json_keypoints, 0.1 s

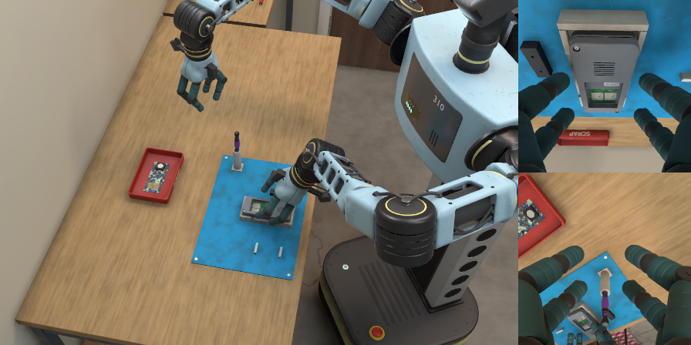R 526 -296 170, 0 0 -100, -89 -46 0, 34, tips 18 -25 131, 19 25 131, -19 25 131, -19 -25 131. L 446 -35 44, 43 -23 -87, 48 88 0, 58, tips 19 37 131, 19 -38 131, -19 -37 131, -19 37 131. Base. Camera 707 680 1135, -19 -59 -79, -95 31 0
{"right": {"points": [526.2, -296.1, 290.1, 550.3, -283.1, 170.2, 502.3, -308.0, 170.1], "thumb": [18.2, -25.1, 131.2], "index": [18.6, 25.2, 130.8], "middle": [-18.6, 24.8, 130.9], "ring": [-18.6, -24.7, 131.1]}, "left": {"points": [395.0, -7.0, 149.2, 465.0, -0.6, 44.3, 427.3, -69.4, 44.3], "thumb": [18.5, 37.0, 131.0], "index": [18.6, -37.5, 130.9], "middle": [-18.6, -37.0, 130.9], "ring": [-18.6, 36.5, 131.1]}, "base": [0.0, 0.0, 0.000]}

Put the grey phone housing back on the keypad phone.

{"right": {"points": [526.2, -296.1, 290.1, 550.3, -283.1, 170.2, 502.2, -308.1, 170.1], "thumb": [18.2, -24.6, 131.2], "index": [18.6, 25.0, 130.8], "middle": [-18.6, 24.9, 130.8], "ring": [-18.6, -24.8, 131.0]}, "left": {"points": [401.1, -10.6, 168.3, 458.7, 2.6, 56.9, 421.3, -65.6, 56.6], "thumb": [18.5, 36.8, 131.0], "index": [18.6, -37.1, 130.9], "middle": [-18.6, -37.1, 130.8], "ring": [-18.6, 36.4, 131.5]}}
